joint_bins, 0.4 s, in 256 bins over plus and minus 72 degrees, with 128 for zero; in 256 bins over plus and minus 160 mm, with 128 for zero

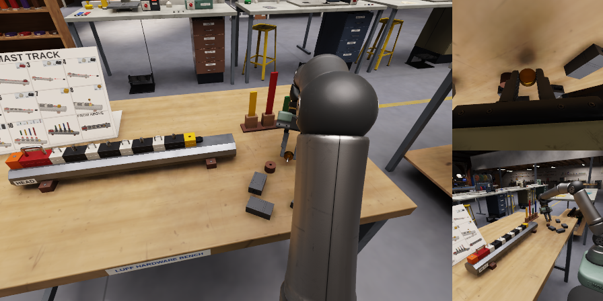R joints 12 29 -12 83 9 99 5, 472 -134 886, -44 25 -86, -50 -87 0, 27. Torso joints 310. Base. Head -10 41. Camera 16 135 1330, 74 -13 -66, -17 -99 0

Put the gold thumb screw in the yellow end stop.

111 100 133 148 118 91 135 1 128 128 128 128 128 128
